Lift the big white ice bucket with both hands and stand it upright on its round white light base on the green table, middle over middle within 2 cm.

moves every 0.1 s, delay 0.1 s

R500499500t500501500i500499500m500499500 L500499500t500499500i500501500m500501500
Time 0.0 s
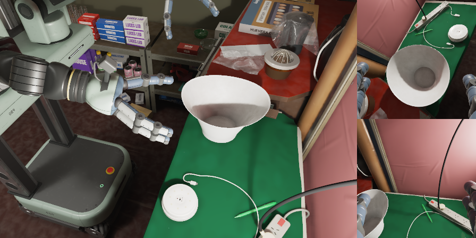C546 R493582342596529500498507400126t500425646i512574647m488574647e415570357 L510582430543573447410540482126t500575645i512426647m488426647e461547468

R502502502501500501500t500512500i500488500m500488500 L502502502499499501500t500488500i500512500m500512500
R504505504502500501500 L506506504497497503500i500512500m500512500
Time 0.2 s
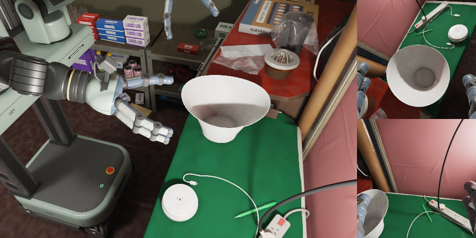C546 R493582342596529500498507400126t500426646i512573647m488573647e415570357 L510582430543573447410540482126t500574646i512427647m488427647e461547468

R508511508504500503500t500511499i500489499m500489499 L510512508495493505500t500489500i500511500m500511500
R511516512505501504500t500507499i500490499m500490499 L514517511493490507500t500493499i500511499m500511499
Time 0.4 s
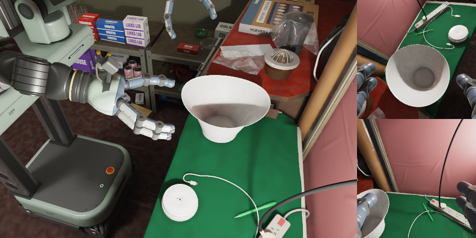C546 R494583343595530501498508400110t500436646i512563647m488563647e416570357 L511583431542573446409537479110t500564646i512437647m488437647e462548468

R513520516507501506500t500506500i500489500m500489500 L517521515491488509500t500494500i500511500m500511500
R513523519508501506500t500506500i500488500m500488500 L519524519490486510500t500494500i500511500m500511500
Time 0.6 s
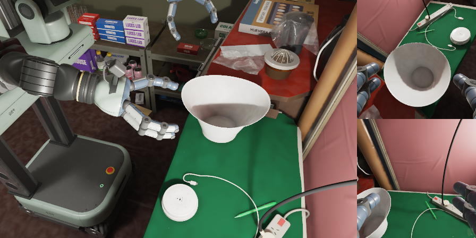C546 R496587345595533501497512401100t500440645i512557646m488557646e418571358 L513586433542572446409532472100t500560646i512443647m488443647e464551470

R512525521509501507500t500506500i500488500m500488500 L518527523489485511500t500494500i500512500m500512500
R511527522509501507500t500507500i500488500m500488500 L517528524489485511500t500493500i500512500m500512500
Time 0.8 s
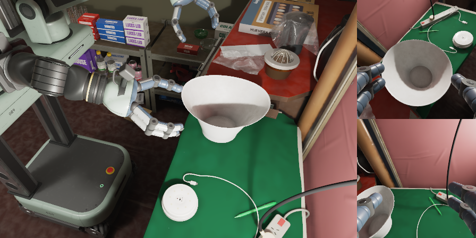C546 R499591349593536503496517402090t500443646i512550647m488550647e420573360 L517591437542572445411524462091t500557646i512449647m488449647e467554473

R509527522509501508500t500508500i500488500m500488500 L515527525488485511500t500492500i500512500m500512500
R508527523509501508500t500509500i500488500m500488500 L515527525488485511500t500491500i500512500m500512500
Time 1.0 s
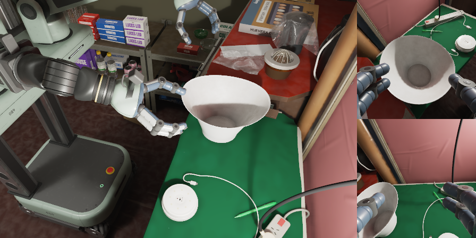C546 R501596353592540504495523403079t500447646i512543647m488543647e423575362 L520596441543571443413514452079t500553646i512457647m488457647e470559477

R507527523509501508500t500509500i500490500m500490500 L513527526489485511500t500491500i500511500m500511500
R506527524509501507500t500509500i500495500m500495500 L512528525489484511500t500491500i500505500m500505500
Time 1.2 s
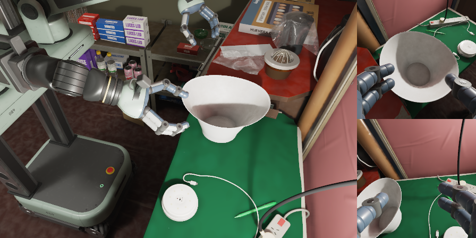C546 R502601357589544506493528404066t500453646i512536647m488536647e425577365 L523601446543569442417504444067t500548646i512463647m488463647e472564481

R505527524510501507500t500509500i500496500m500496500 L511528525489484512500t500491500i500504500m500504500
R505527523510501507500t500511500 L511528524489484512500t500489500
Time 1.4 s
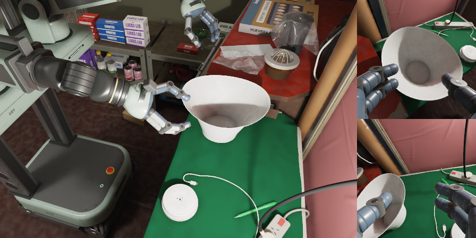C546 R503607362588548508491533406058t500458646i512533647m488533647e427579367 L525606450544568442424494436058t500542646i512467647m488467647e473568485

R505527523510500508500t500506499i500493499m500493499 L511527523489485511500t500497499i500504499m500504499
R506527523509500508500t500505500i500499500m500499500 L510528521489485511500t500490498i500510498m500510498
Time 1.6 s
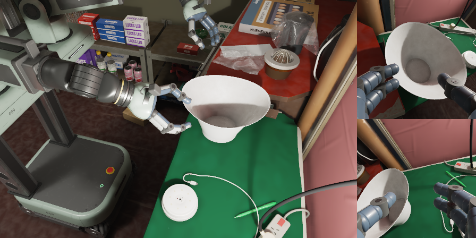C546 R504612366585551511489538408050t500464646i512531647m488531647e429582369 L527612455544567441431484429051t500536646i512468647m488468647e475573489

R507528523509500508500t500507499i500495499m500495499 L510528519488485511500t500496500i500503500m500503500
R507528522509501507500t500502500i500502500m500502500 L510528517488485511500t500488498i500506499m500506499
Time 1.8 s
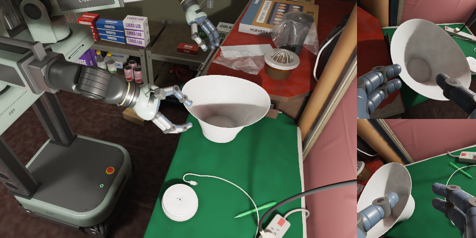C546 R505617370583554514487543411046t500466645i512529646m488529646e431584371 L529617458545566440439474425043t500533645i512473646m488473646e476577492

R509528521509501507500 L510528514489485512500t500500501i500495501m500495501
R510527521509501507500 L510528510489484512500
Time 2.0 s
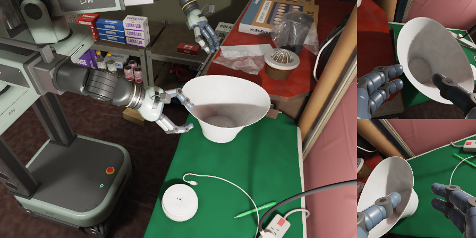C546 R506622374581557516484547413042t500469645i512528646m488528646e433587373 L531622461546565440449464422036t500528644i512474646m488474646e477582495

R511526519509501507500 L510526506490485511500
R511524516508501506500 L510524503490487509500
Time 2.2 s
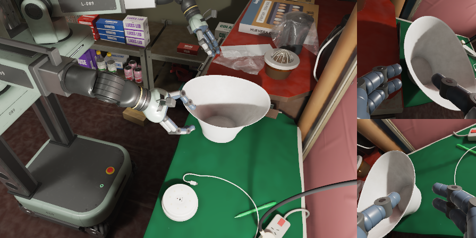C546 R508627378578559519481552416045t500468645i512530646m488530646e436590374 L533627463547564440460455420043t500530645i512471646m488471646e479587497

R510520513506500505500 L509520501492489508500t500501500
R509515510505500504500 L507516500494491506500
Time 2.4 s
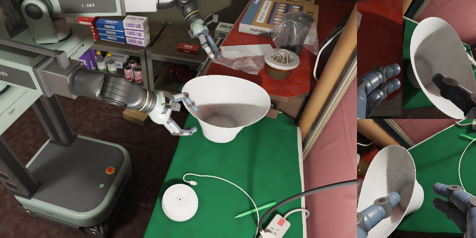C546 R510632381576561522479555419045t500468645i512530646m488530646e440592375 L535632464548563439469448421045t500531646i512470646m488470646e480591498

R506509506 L504510499496494504500
hold
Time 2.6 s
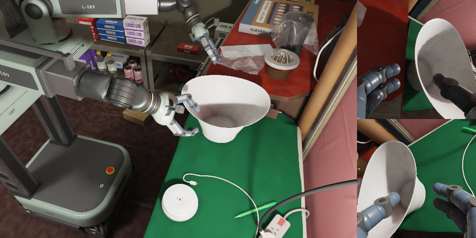C546 R512635383574562523477557421045t500468645i512530646m488530646e442594376 L536634464549563440475444421045t500532646i512469646m488469646e481594498

hold
hold
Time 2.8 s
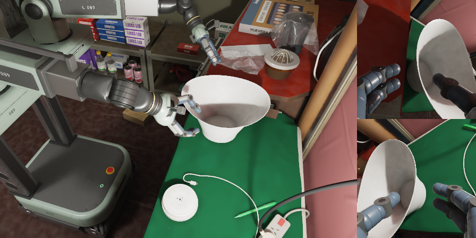C546 R512635383574563524477557421045t500468645i512530646m488530646e443595376 L536635463550563440477443421045t500532645i512469646m488469646e481595497

R500499500
hold
L500498499
R500498500
hold
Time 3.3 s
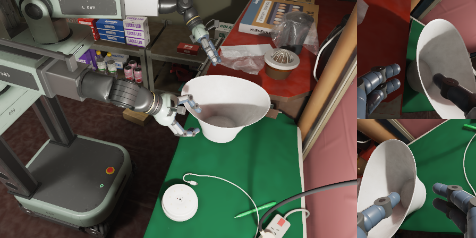C546 R512635383574563524477557421045t500468645i512530646m488530646e443595376 L536635463550563440477443421045t500532645i512469646m488469646e481595497

hold
hold
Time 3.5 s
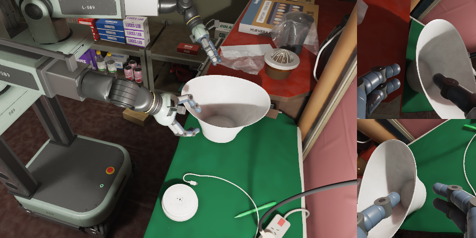C546 R512635383574563524477557421045t500468645i512530646m488530646e443595376 L536635463550563440477443421045t500532645i512469646m488469646e481595497

R506505502t500504500i500496500m500496500 L504504495t500495500i500505500m500505500
R513511504 L509510489
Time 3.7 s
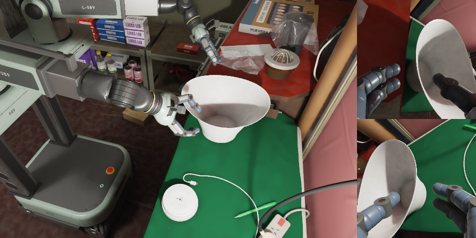C546 R513635383574563524477557421045t500468645i512530646m488530646e443595376 L536635463550563440477443421045t500532645i512469646m488469646e481595497

R521518507t500504500i500496500m500496500 L515517483t500495500i500505500m500505500
R526521509t500504500i500496500m500496500 L518522479t500495500i500505500m500505500
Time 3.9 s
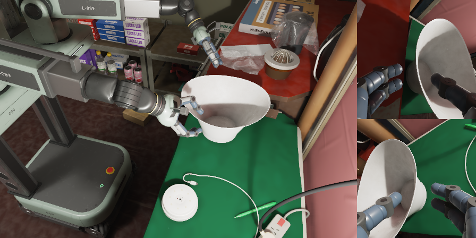C546 R515637384574563524477557421039t500471645i512527646m488527646e445596376 L538637461549563440477443421037t500528645i512473646m488473646e482596496

R529524509t500504500i500496500m500496500 L519524476t500495500i500505500m500505500
R529524509t500504500i500496500m500496500 L519524476t500495500i500505500m500505500
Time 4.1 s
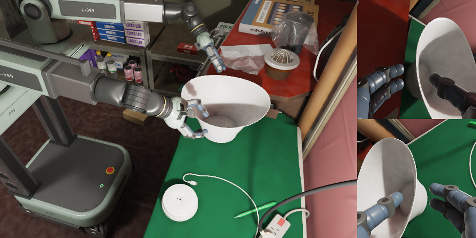C546 R520642386574563524477557421035t500473645i512525646m488525646e450599377 L542642457549563440477443421033t500525645i512476646m488476646e486599493

R526522509t500504500i500496500m500496500 L517521479t500495500i500505500m500505500
R522518507t500504500i500496500m500496500 L514518482t500495500i500505500m500505500
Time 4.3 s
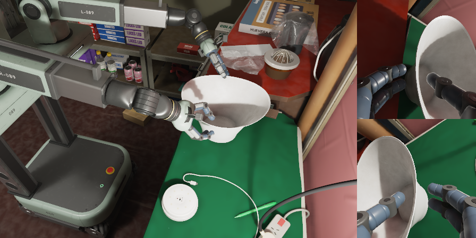C546 R526646387574563524477557421030t500476645i512523646m488523646e455603378 L545646453549563440477443421027t500522645i512478646m488478646e489603490

R516513506t500504500i500496500m500496500 L511513486t500495500i500505500m500505500
R511509504t500504500i500496500m500496500 L507509490t500495500i500505500m500505500
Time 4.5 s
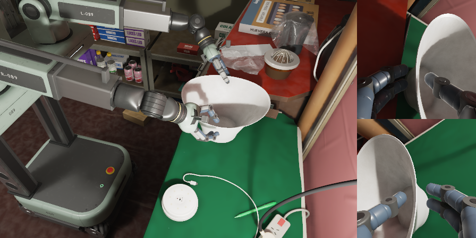C546 R530650389574563524477557421026t500478645i512521646m488521646e459606379 L548649450549563440477443421021t500519645i512481646m488481646e492606487

R506504502t500504500i500496500m500496500 L504505494t500495500i500505500m500505500
Rt500504500i500496500m500496500 Lt500495500i500505500m500505500
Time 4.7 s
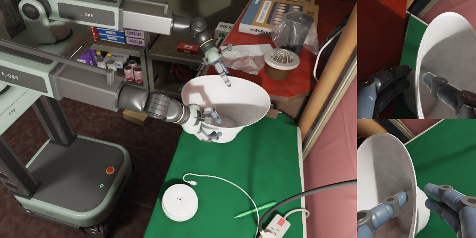C546 R532651389574563524477557421021t500480645i512519646m488519646e462608380 L549651448549563440477443421015t500516645i512484647m488484647e494608485

Rt500504500i500496500m500496500 Lt500495500i500505500m500505500
Rt500504500i500496500m500496500 Lt500495500i500505500m500505500
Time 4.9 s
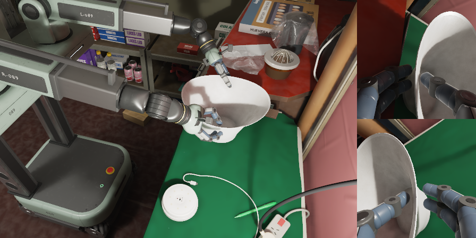C546 R532651389574563524477557421017t500483645i512516646m488516646e462608380 L549652447549563440477443421009t500513645i512487647m488487646e494609484

Rt500504500i500496500m500496500 Lt500499500i500505500m500505500
Rt500504500i500496500m500496500 Lt500501500i500505500m500505500
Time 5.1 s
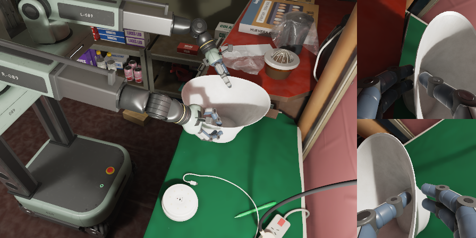C546 R532651389574563524477557421012t500485645i512514646m488514646e462609380 L549652447549563440477443421005t500512646i512490647m488490647e494609484

Rt500499500i500496500m500496500 L500499501i500505500m500505500
Ri500496500m500496500 Lt500496498i500501499m500501499
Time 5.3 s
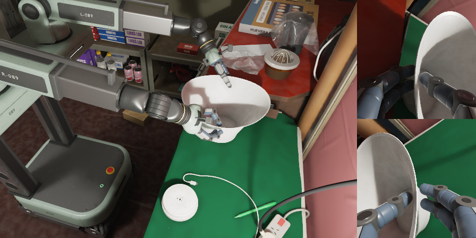C546 R532651390574563524477557421009t500486645i512512646m488512646e462608380 L549651447549563440477443421003t500513646i512492647m488493647e494609484

Ri500496500m500496500 Lt500488495i500506497m500505497
Ri500496500m500496500 Lt500480491i500512494m500511494
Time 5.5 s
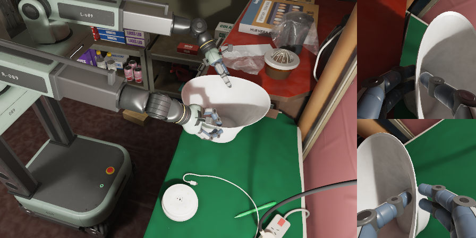C546 R532651389574563524477557421008t500485645i512510646m488510646e462608380 L549651448549563440477443421001t500512646i512493646m488494646e494609484

Ri500496500m500496500 Lt500476487i500517491m500515492
Ri500498500m500498500 Lt500478488i500518491
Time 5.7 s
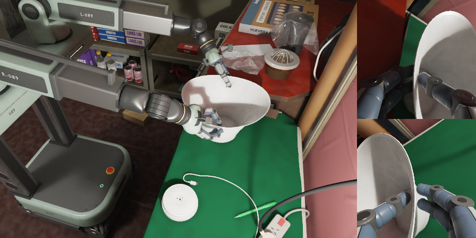C546 R532651389574563524477557421007t500484645i512508646m488508646e462608380 L549651447549563440477443421000t500509645i512493646m488496645e494609484

Rt500507497i500497498m500497498 Li500518490
Rt500516493i500491495m500491495
Rt500523489i500486492m500486492 Lm500514493
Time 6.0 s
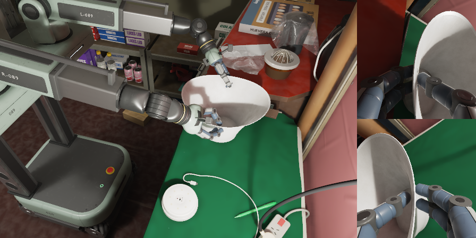C546 R532651389574563524477557421005t500484645i512506646m488506646e462608380 L549651447549563440477443421000t500509645i512493646m488496645e494609484

Rt500521489i500487493m500487493
Rt500520490i500487494
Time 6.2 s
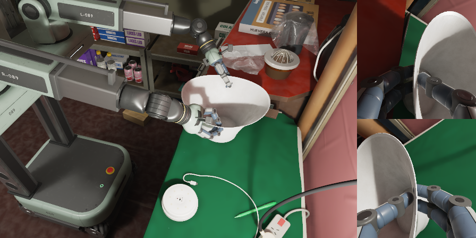C546 R532651390574563524477557421000t500488644i512503644m488503644e463608380 L549651447549563440477443421000t500509645i512494646m488496645e494609484

R499494498 L500494500
R499486497 L499486500
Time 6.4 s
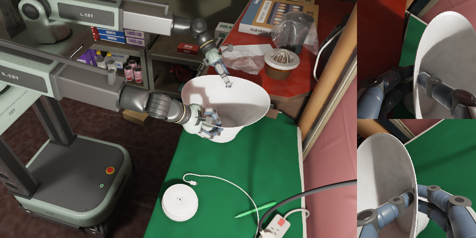C546 R532651390574563524477557421000t500488644i512503644m488503644e463608380 L549651447549563440477443421000t500509645i512494646m488496645e494609484

R496473491i500486493 L496473493
R491462483500501500500 L492462485
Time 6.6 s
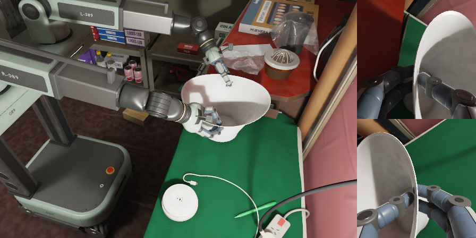C546 R532649389574563524477557421000t500489644i512503644m488503644e462607380 L549649447549563440477443421000t500509645i512494646m488496645e494607484

R487463476 L489462479500501500500
R486471475 L488470477
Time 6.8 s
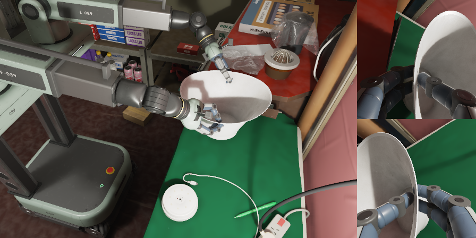C546 R530642386574563523477557421000t500489644i512503644m488503644e461602379 L548642444549563440477443421000t500509645i512494646m488496645e493602482

R489483480 L491482482
R494491488
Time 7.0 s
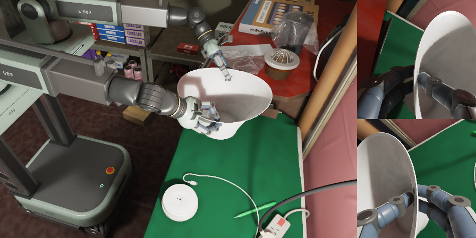C546 R528638382574563523477557421000t500488644i512503644m488503644e459598375 L545638440549563440476443421000t500509645i512494646m488496645e491598479

hold
hold
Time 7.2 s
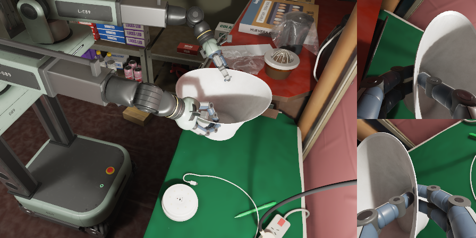C546 R527637381574563523477557421000t500488644i512503644m488503644e458596373 L545637438549563440476443421000t500509645i512494646m488496645e490596477

hold
R495497491 L496497493
R490495482500501500500 L492495484
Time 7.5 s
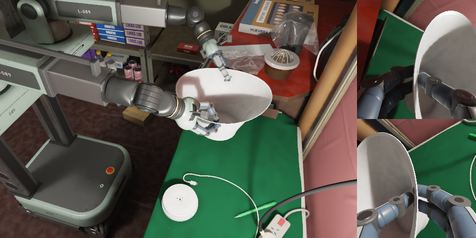C546 R527637381574563523477557421000t500488644i512503644m488503644e458596373 L545637438549563439476443421000t500509645i512494646m488496645e490596477

R483494470 L486494472500501500500
R479493461500501500500 L481493463
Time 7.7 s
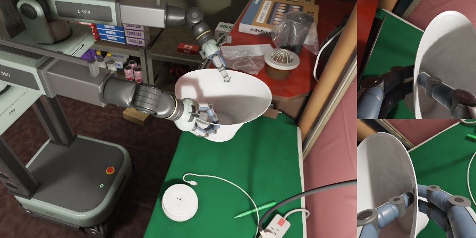C546 R526636378574563523476557421000t500488644i512503644m488503644e457596371 L544636436549563439476443421000t500509645i512494646m488496645e489596475

R475494454500501500500 L478494456
R473495450500502500500 L476494452500501499500
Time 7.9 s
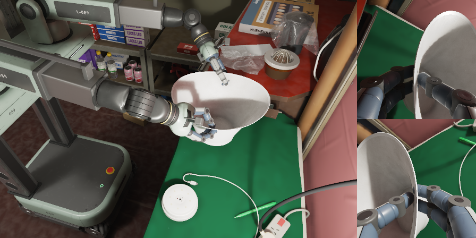C546 R522635372574563523476557422000t500488644i512503644m488503644e453595367 L541636429548563439476443422000t500509645i512494646m488496645e486595470

R471496449 L475495450500502499500
R471496448 L474496450
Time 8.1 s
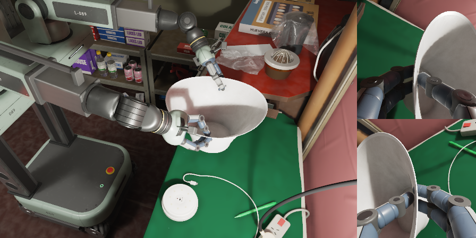C546 R518635364575563522475557422000t500488644i512503644m488503644e449595360 L536635421548563439475443422000t500509645i512494646m488496645e483595463

R471497447500501500500 L474497449
R471498447500502500500 L475498449500501500500
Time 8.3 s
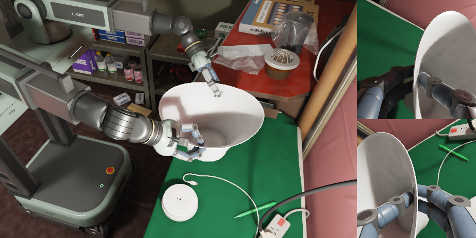C546 R513634355575563522475557422000t500488644i512503644m488503644e445594353 L532634412547563438474443422000t500509645i512494646m488496645e479594456

R471499447 L475499449500502500500
R472500448499502500500 L475500449i500517491m500515492
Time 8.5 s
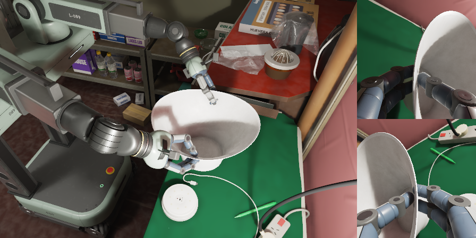C546 R508634345575563521474558422000t500488644i512503644m488503644e441594346 L527634402547563438474443422000t500509645i512494646m488496645e475594449

R472501448 L474501449
R472503449 L475502450500501500500
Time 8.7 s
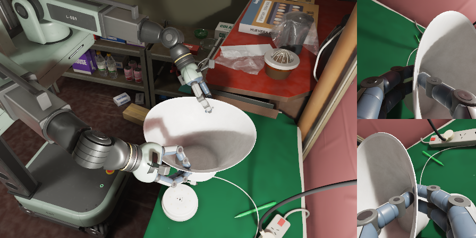C546 R503634336575562521473558423000t500488644i512503644m488503644e437594339 L523634393546563438473443422000t500509645i512494646m488496645e472594441

R473504452500501500500 L477503454499502500500
R476505458 L479504460
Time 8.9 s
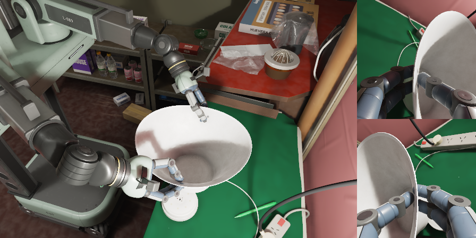C546 R498635327575563520473557423000t500488644i512503644m488503644e433595332 L518635384546563438473443422000t500509645i512494646m488496645e468595434

R482505467500502501500 L484505469
R487504476 L488504478
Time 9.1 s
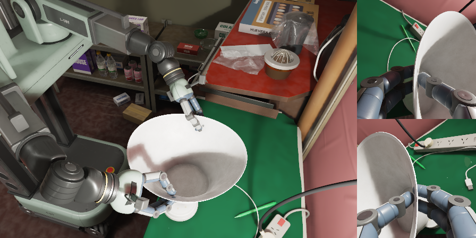C546 R493636319576562520473558423000t500488644i512503644m488503644e430596325 L514636376545563437472443423000t500509645i512494646m488496645e466596428

R492502486 L494502488
R496500494499500500500 L497500496
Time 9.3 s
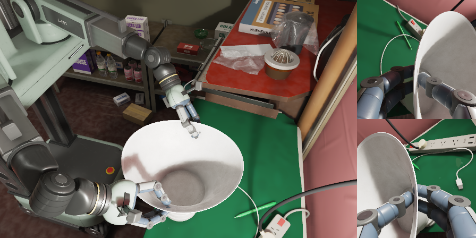C546 R491637315575563519471558423000t500488644i512503644m488503644e428597322 L512637371545563437472443423000t500509645i512494646m488496645e464597424

hold
hold
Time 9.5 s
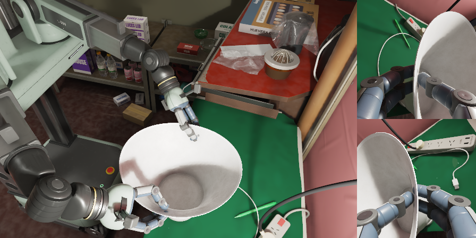C546 R490638313575563519471557423000t500488644i512503644m488503644e427597320 L511638370545563437472443423000t500509645i512494646m488496645e464597423

hold
R499501498 L499502500
R498505497 L498506499
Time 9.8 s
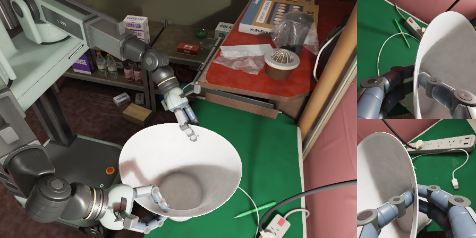C546 R490638313575563519472557423000t500488644i512503644m488503644e427597320 L511638369545563437472443423000t500509645i512494646m488496645e463597423

R498510497 L498510499
R498513498 L499513500
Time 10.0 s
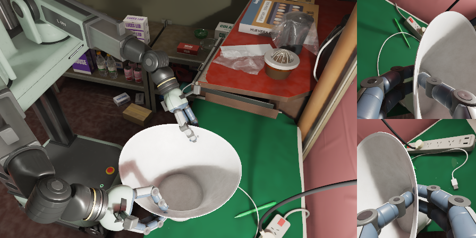C546 R490639313575563519472557423000t500488644i512503644m488503644e427598320 L511639369545563437472443423000t500509645i512494646m488496645e463598423

R499515499 L500515501
R499515499 L500515502
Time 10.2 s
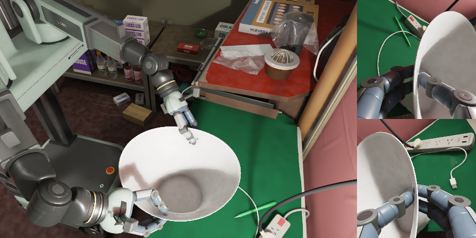C546 R490641313575563519472557423000t500488644i512503644m488503644e427600320 L511641369545563437472443423000t500509645i512494646m488496645e463600422

R499513499 L500513502
R499510499 L500510502
